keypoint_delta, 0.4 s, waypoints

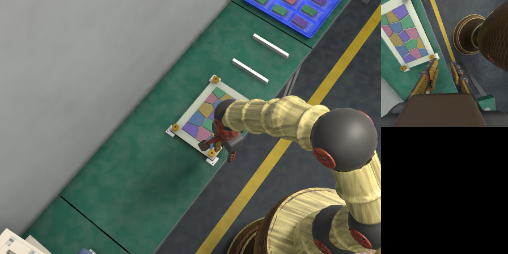R 70 1344 476, 0 100 -1, 56 -1 -83, 38. Base. Camera 1520, -3 92 39, 100 3 0

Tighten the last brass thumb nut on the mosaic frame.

done
